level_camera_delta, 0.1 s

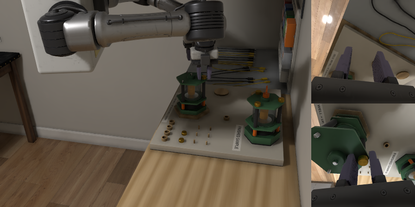R 150 541 1187, 0 100 0, 100 0 -2, 25. L 142 574 1464, 0 100 0, 100 0 8, 42. Base. Camera 728, -3 48 88, 100 6 0

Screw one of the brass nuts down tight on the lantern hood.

R500500500500441500500 L500500500 B500500500
